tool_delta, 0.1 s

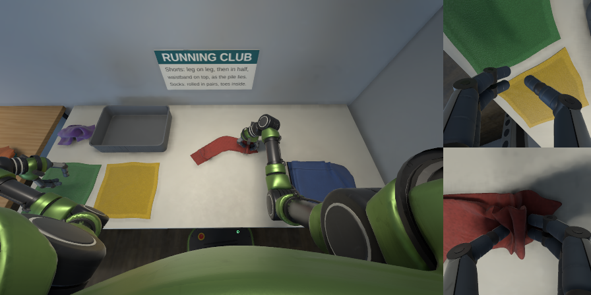R 145 839 470, 3 100 0, 98 -3 -19, 24, tips 0 -19 141, 12 23 144, -12 23 144. L -671 690 235, 0 100 0, 61 0 79, 20, tips 0 19 145, 12 -18 147, -12 -18 147. Base. Camera 1656, 0 87 48, 100 0 0

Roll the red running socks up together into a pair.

R500497500499500500476t500513496i500487497m500487497 L500500500500500500501t500500500i500501500m500500500 B500500500
